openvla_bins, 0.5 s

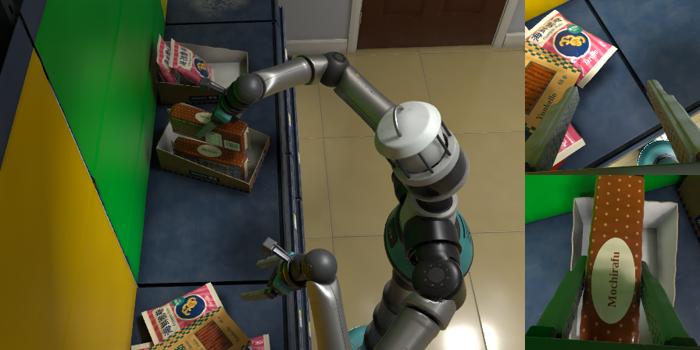R -149 -129 1665, -51 31 80, 37 -76 53, 49. L -18 234 1421, -56 25 79, 41 -75 52, 75. Camera 2643, -3 -58 -81

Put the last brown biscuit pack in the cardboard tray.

134 94 152 127 123 121 145 128 128 128 128 128 128 239
